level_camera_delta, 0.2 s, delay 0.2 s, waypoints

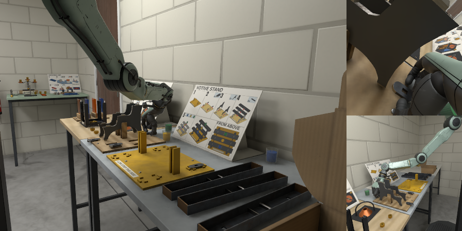R -122 332 1281, 0 100 0, -52 0 85, 21, tips 22 28 129, 23 84 130, 8 52 89, -14 49 80. Base. Camera 329, 0 18 98, 100 -1 0

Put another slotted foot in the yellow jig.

R500502499500500500492t500505500i500493501m500500500r500500500 B501500500
